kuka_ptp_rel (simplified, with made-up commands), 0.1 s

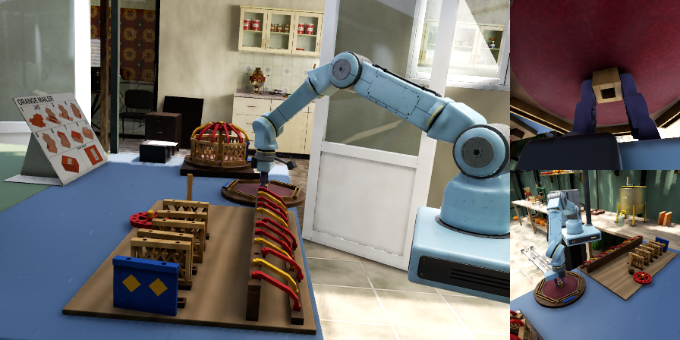R joints 25 63 7 69 -24 57 -42, 660 -241 35, 0 0 -100, 17 -98 0, 25. Torso joints 573. Base. Camera 188 1093 393, 35 -91 -21, -93 -37 7

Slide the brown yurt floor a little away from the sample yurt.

PTP_REL {A1 0.00, A2 -0.11, A3 0.00, A4 0.15, A5 0.01, A6 -0.05, A7 0.03}
GRIP(39.6)
